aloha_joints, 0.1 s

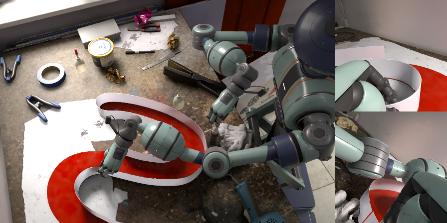R joints 84 14 -70 134 -132 91 -113, 369 106 1078, 19 17 -97, 69 68 25, 0, tips 21 44 80, 18 47 124, 6 43 75, -10 40 67. L joints 74 9 -51 49 2 -91 114, 801 239 997, 52 2 -85, -12 -99 -9, 0, tips 15 -39 124, 23 -52 124, 6 -52 124, -10 -44 56. Torso joints 380. Camera 566 769 2206, -1 -54 -84, -100 2 0
[1.290, 0.165, -0.884, 0.849, 0.041, -1.585, 1.988, 0.00, 0.015, -0.039, 0.124, 0.023, -0.052, 0.124, 0.006, -0.052, 0.124, -0.010, -0.044, 0.056, 1.462, 0.236, -1.218, 2.337, -2.299, 1.590, -1.970, 0.00, 0.021, 0.044, 0.080, 0.018, 0.047, 0.124, 0.006, 0.043, 0.075, -0.010, 0.040, 0.067, 0.380]

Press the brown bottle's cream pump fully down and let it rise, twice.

[1.291, 0.160, -0.885, 0.831, 0.042, -1.576, 1.987, 0.00, 0.016, -0.049, 0.121, 0.022, -0.049, 0.123, 0.006, -0.048, 0.122, -0.010, -0.044, 0.056, 1.441, 0.245, -1.243, 2.340, -2.325, 1.576, -1.972, 0.00, 0.021, 0.045, 0.080, 0.017, 0.052, 0.126, 0.006, 0.043, 0.075, -0.010, 0.040, 0.067, 0.380]
